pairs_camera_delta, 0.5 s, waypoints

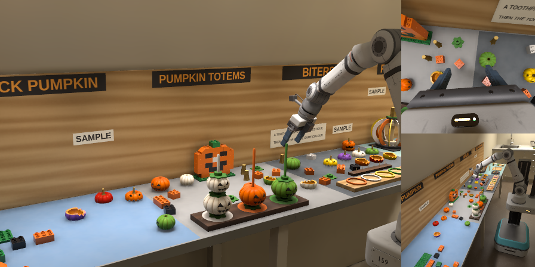R 354 30 1676, -33 78 53, 73 -14 66, 83. Base. Camera 1334, 1 -98 -22

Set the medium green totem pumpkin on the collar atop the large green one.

position x=+28 y=+37 z=+88 rotation rx=+5.1 ry=-14.9 rz=+2.2
